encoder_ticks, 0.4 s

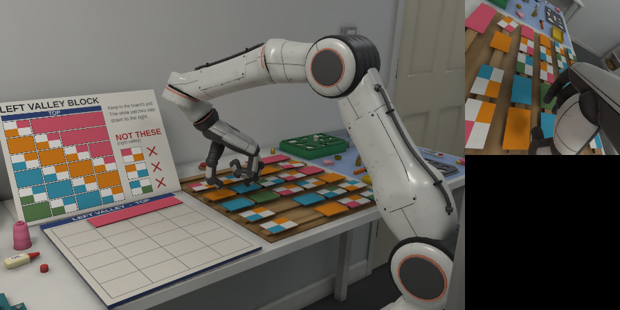R joints -9 27 81 -68 112 90, 629 -37 47, 2 -1 -100, -38 -93 0, 33, tips 22 28 161, 22 104 162, 9 62 105, -14 57 94, -30 56 84. Torso joints 316. Base. Camera -243 666 479, 75 -60 -30, -62 -78 2
1944,2361,2969,1278,3317,3077,33,22,28,161,22,104,162,9,62,105,-14,57,94,-30,56,84,316,0,0,2048

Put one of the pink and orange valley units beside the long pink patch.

2069,2450,2834,1244,3574,3124,33,22,29,161,22,104,162,9,62,104,-15,57,94,-30,55,84,316,0,0,2048
